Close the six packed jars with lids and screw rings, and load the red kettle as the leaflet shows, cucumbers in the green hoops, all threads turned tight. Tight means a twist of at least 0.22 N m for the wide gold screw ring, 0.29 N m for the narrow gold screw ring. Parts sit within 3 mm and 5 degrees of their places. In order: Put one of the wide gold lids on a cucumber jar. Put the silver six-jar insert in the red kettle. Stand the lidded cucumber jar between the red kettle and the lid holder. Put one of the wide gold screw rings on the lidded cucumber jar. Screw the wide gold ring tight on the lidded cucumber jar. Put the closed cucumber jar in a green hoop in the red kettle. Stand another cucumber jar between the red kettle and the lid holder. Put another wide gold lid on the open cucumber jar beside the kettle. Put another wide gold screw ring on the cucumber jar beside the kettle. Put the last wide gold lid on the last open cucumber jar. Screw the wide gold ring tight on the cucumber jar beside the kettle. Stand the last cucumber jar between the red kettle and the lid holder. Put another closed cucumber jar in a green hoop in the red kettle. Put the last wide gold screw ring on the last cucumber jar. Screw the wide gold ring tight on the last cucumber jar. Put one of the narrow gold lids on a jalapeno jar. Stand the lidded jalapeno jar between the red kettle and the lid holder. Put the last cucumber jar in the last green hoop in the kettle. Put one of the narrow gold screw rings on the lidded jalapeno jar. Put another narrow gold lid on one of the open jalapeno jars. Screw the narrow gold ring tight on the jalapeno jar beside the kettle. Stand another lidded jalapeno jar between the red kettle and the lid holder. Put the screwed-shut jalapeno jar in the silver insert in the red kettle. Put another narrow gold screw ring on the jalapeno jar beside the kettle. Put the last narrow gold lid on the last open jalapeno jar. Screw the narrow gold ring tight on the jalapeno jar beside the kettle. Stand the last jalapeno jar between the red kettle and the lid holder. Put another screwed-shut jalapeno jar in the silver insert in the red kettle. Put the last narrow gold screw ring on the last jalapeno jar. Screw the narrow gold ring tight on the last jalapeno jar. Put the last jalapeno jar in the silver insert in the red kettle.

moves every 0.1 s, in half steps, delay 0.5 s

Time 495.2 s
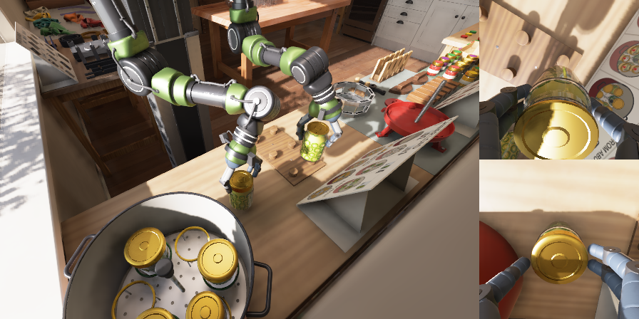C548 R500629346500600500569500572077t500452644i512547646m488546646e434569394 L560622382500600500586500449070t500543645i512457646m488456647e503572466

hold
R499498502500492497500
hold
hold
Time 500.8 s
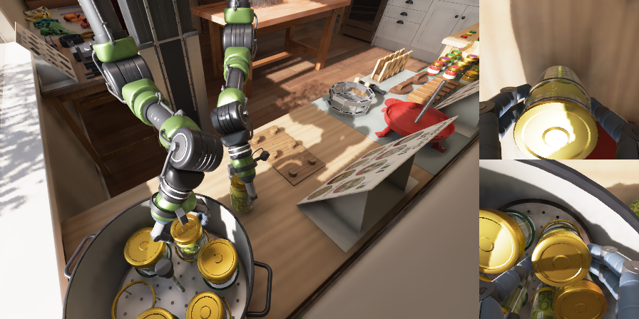C548 R466626307500600500580500560064t500461644i512543646m488542647e427569386 L501641345500600500545500410070t500543645i512457646m488456647e498569446

R502508501
hold
hold
hold
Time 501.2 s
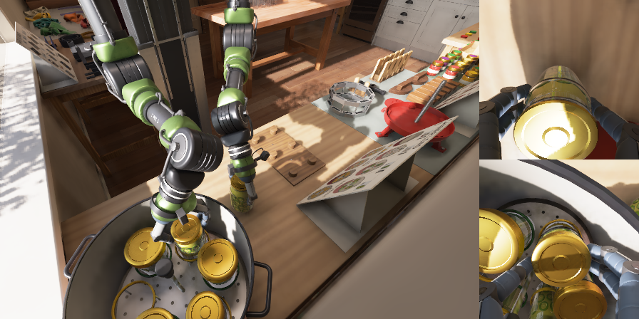C548 R466627307500600500580500560064t500461644i512543646m488542647e427570386 L501641345500600500545500410070t500543645i512457646m488456647e498569446

hold
R499504504t500516498i500486499m500486499 L499498502t500484498i500513499m500514499
R501500506t500500501i500500501m500500501 L499496502t500501500i500501500m500501500
R501492506t500499500i500501500m500502500 L500486503t500501500i500499500m500499500
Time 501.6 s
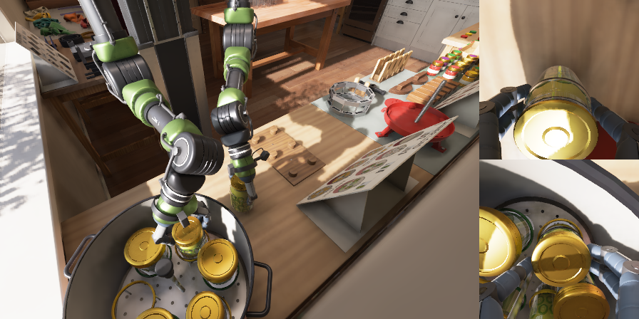C548 R466628306500600500580500560064t500461644i512543646m488542647e427569385 L501641345500600500545500410070t500543645i512457646m488456647e498568446

R499478504t500498500i500503500m500503500 L500472503t500502500i500497500m500497500
R499454502500500500500t500498500i500504500m500504500 L500448503t500502500i500496500m500496500
R496428502501500498500t500494500i500504500m500504500 L500426503t500508500i500492500m500492500
R485410504502500497500m500502500 L504402505t500514500i500487500m500488500
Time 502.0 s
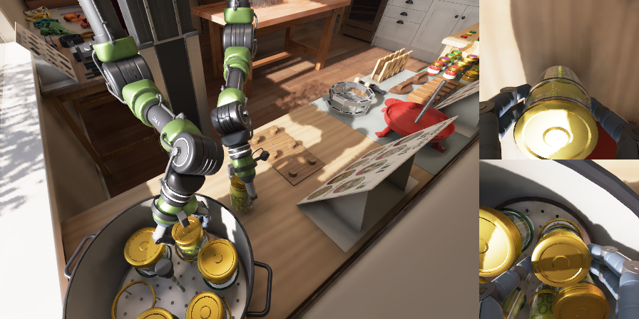C548 R466629306500600500580500560065t500460644i512543646m488543647e427569385 L501641345500600500545500410071t500543645i512456646m488455647e498568446

R465404507504498495500t500496501i500499500m500499500 L509390511t500511500i500490500m500491500
R437410509504496495500 L527394524503494500500
R412424513505494494500 L545410540503488500500i500499500m500499500
R385440516505492489500 L569434558503482500500
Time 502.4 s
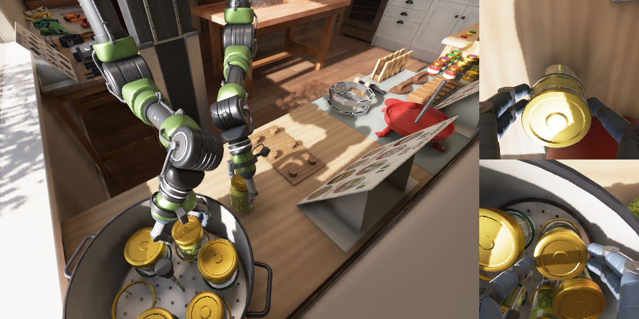C548 R466624306500600500580500560072t500457645i512546647m488546647e427569386 L501635345500600499545499411077t500547645i512453647m488452647e498569446

R369452517507488487500 L588454573500478500500
R362466517507484487500 L606468589500472500500
R367480517504484488500 L617474597500466500500
R379500517504484488500 L623478599501462498500
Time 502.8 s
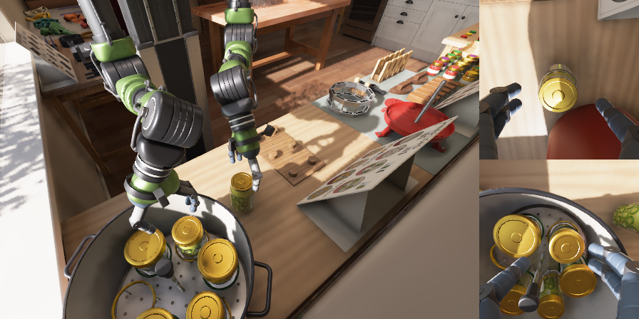C548 R459608307503600502579496561077t500452645i512547647m488547647e425570387 L504618347500600500546500411099t500559645i512442647m488442647e499569449

R393516514503484490500 L625480600501460498500
R410534512503484490500 L625482600501458498500
R424548509501484491500 L624480602501458498500
R439566510501482491500 L624480602501456498500
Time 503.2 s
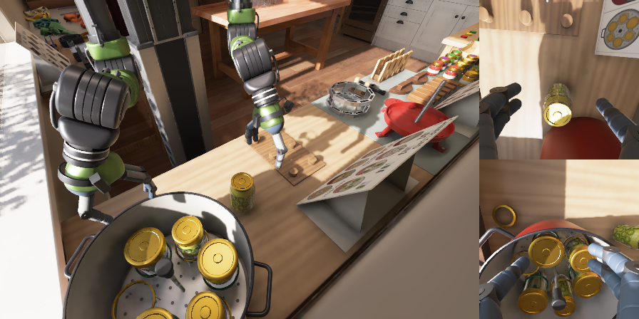C548 R440601309510599506575489566077t500452646i512547647m488546647e417572394 L516610357500600500556500417100t500559645i512442647m488442647e501571457

R451582506500480490500 L624480602501456498500
R465598507498476489500 L619482595501456498500
R476612505497474490500 L610482587501460498500
R488622503496476492500 L587486570501468498500
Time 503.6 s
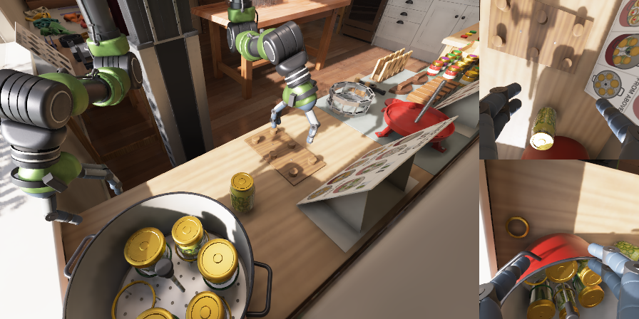C548 R419604312518598510566481573077t500452646i512546647m488546647e414572400 L541606376499600499576500435100t500559645i512442647m488442647e502572467

R494622501496480492500 L564490551501476498500
R499604502496486495500 L536494529
R499576502
R498542503 L504498505501498498500
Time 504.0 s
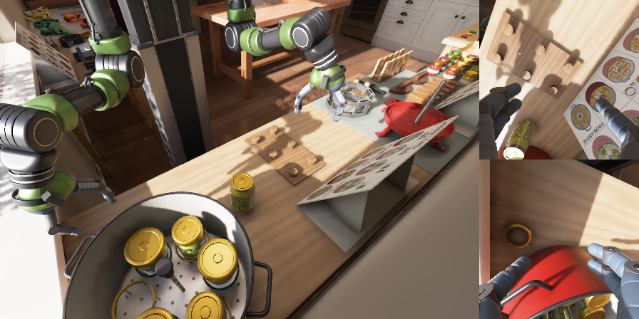C548 R411619313522597513554476581077t500452646i512546647m488546647e413572405 L561603393499600499590500457100t500559645i512442647m488442647e501572470

hold
hold
hold
hold
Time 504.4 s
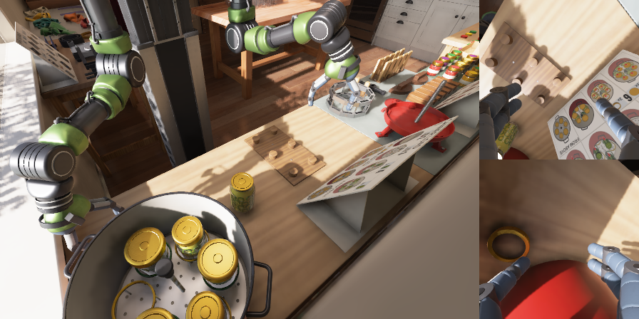C548 R410639313525596515543475587077t500452646i512546647m488546647e413572405 L572601401500600499595500469100t500559645i512442647m488442647e502572469

hold
hold
R500498500
hold
